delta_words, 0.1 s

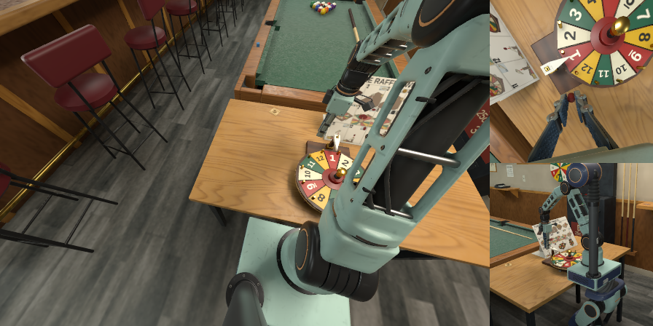R 315 503 459, -1 100 0, -44 0 -90, 17. Base. Camera 660, 0 86 52, 100 0 0

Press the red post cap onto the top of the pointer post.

R right 45 up 14 away 7 tipaway 0 close 10 B500500500
